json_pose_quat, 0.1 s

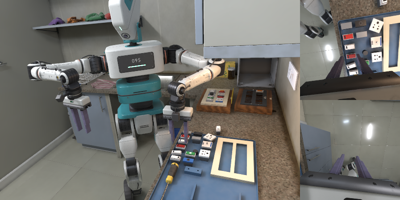R 420 -301 174, 0 0 -100, -61 -79 0, 46. L 486 140 70, 0 0 -100, 51 86 0, 53. Base. Camera 1340 -58 666, -92 8 -39, 14 98 -11
{"right": {"position": [0.420, -0.301, 0.174], "rotation": [0.001, -0.947, 0.320, 0.001], "gripper": 0.046}, "left": {"position": [0.486, 0.140, 0.070], "rotation": [0.001, 0.264, 0.965, -0.001], "gripper": 0.053}, "base": [0.000, 0.000, 0.000]}

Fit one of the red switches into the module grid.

{"left": {"position": [0.485, 0.140, 0.070]}}
